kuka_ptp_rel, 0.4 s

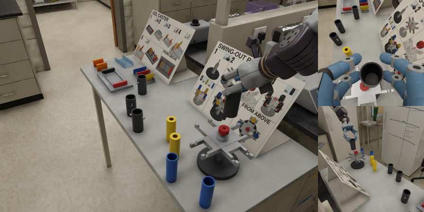R joints -13 17 128 108 -45 40, 689 -58 302, 38 -60 -70, -85 -53 0, 30, tips 18 -23 147, 18 23 147, -18 27 147, -18 -26 147. Torso joints 549. Base. Camera 792 602 680, 14 -80 -58, -99 -17 0

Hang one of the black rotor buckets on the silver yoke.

PTP_REL {A1 -11.17, A2 4.20, A3 2.80, A4 1.07, A5 -3.08, A6 11.92}
GRIP(30.7)
SET_middle({middle_x 0.0, middle_y -3.7, middle_z -1.4})
SET_ring({ring_x 0.0, ring_y 2.7, ring_z -1.5})
